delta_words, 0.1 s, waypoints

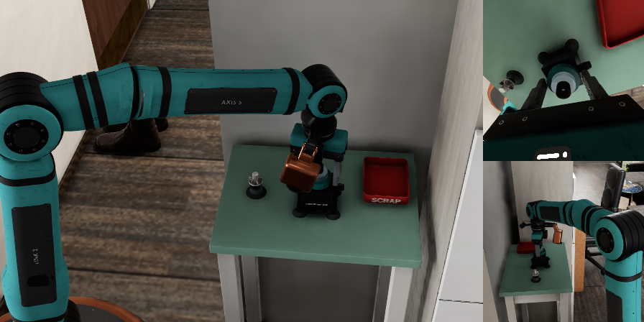R 110 985 1052, 0 100 0, 95 0 -30, 68. Camera 1065, -4 66 75, 100 6 0

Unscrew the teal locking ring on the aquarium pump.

R right 0 tipaway 0 close 21
